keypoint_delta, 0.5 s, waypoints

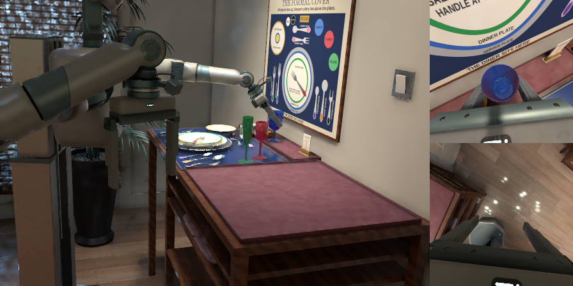R -135 311 885, 0 100 0, -75 0 -67, 128. L 319 439 2069, 64 77 -2, -4 0 -100, 72. Base. Camera 532, 1 26 97, 100 -4 0

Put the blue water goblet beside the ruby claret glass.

R500500499500500501500500501 L461460460488499486508501474 B499499500
